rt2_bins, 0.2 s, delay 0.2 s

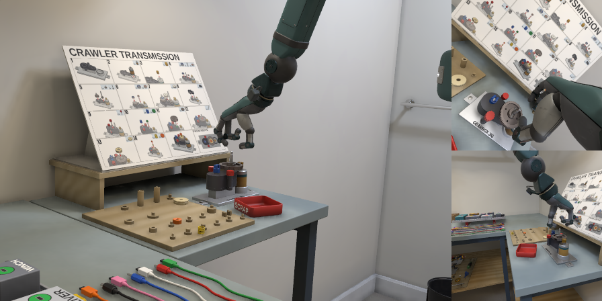R 614 -161 120, 0 0 -100, 95 -30 0, 23, tips 16 20 107, 17 73 108, 6 44 74. Base. Camera 125 1036 336, 39 -91 -17, -92 -40 5

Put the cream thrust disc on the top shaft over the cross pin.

0 140 159 123 129 126 140 192 128 128 128 128 128 128 128 128 128 128 128 128
